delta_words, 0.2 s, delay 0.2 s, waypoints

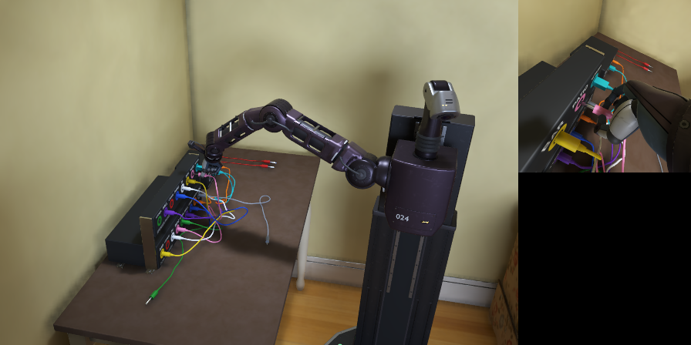R -195 897 1587, -37 92 -11, 23 21 95, 3, tips 15 28 90, 17 49 91, 5 38 53, -9 36 46, -18 36 42. Base. Camera 1054, 1 48 88, 100 -1 0

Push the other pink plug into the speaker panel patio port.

R left 1 up 1 tipaway 2 cw 2 tipleft 7 close 3t501508497i501492496m500500501r500500500l500499501 B500500500
